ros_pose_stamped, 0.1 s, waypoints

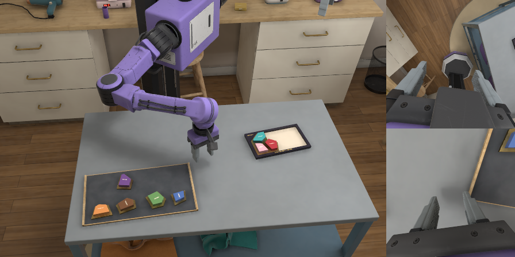R 405 -495 68, 1 1 -100, -48 -88 -1, 49. L 551 210 340, 0 0 -100, 1 -100 0, 94. Base. Camera 821 -1257 1078, -36 60 -71, 86 51 0
right_pose: {position: {x: 0.4052, y: -0.4951, z: 0.0679}, orientation: {x: -0.969, y: 0.247, z: -0.006, w: 0.005}}
right_gripper: {position: 0.0487}
left_pose: {position: {x: 0.5513, y: 0.2104, z: 0.3403}, orientation: {x: 1.000, y: 0.004, z: 0.001, w: 0.000}}
left_gripper: {position: 0.0940}
base: {forward: 0.0000, left: 0.0000, turn_left: 0.000}

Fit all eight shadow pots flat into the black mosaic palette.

right_pose: {position: {x: 0.3251, y: -0.5828, z: 0.0676}, orientation: {x: -0.926, y: 0.378, z: -0.002, w: 0.002}}
left_pose: {position: {x: 0.5517, y: 0.2112, z: 0.3407}, orientation: {x: 1.000, y: 0.004, z: 0.001, w: 0.000}}
